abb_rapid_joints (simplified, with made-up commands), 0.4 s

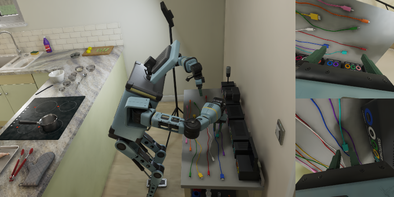R joints 108 20 -83 81 78 -100 165, 552 -112 55, -4 -13 -99, 97 -25 0, 26. L joints 119 59 -83 122 87 -93 62, 456 265 147, 15 1 -99, 1 100 1, 110. Torso joints 397. Base. Camera 412 -1521 1239, -19 83 -53, 98 14 -13
T_ROB_R: MoveAbsJ [107.5,20.0,-83.2,81.3,78.4,-99.6,164.8], v10, fine, tool0;
T_ROB_R: g_MoveTo 25.8;
T_ROB_L: MoveAbsJ [118.6,59.3,-83.0,122.3,86.9,-92.9,62.3], v10, fine, tool0;
T_ROB_L: g_MoveTo 110.0;
Set_torso [397.4];
Set_base [0.0,0.0,0.0];

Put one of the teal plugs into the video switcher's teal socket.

T_ROB_R: MoveAbsJ [105.6,20.3,-86.2,80.5,76.7,-95.6,161.9], v100, fine, tool0;
T_ROB_L: MoveAbsJ [118.8,59.3,-82.9,122.4,87.0,-93.0,62.4], v10, fine, tool0;
Set_torso [396.5];
Set_base [-0.2,-0.2,0.0];
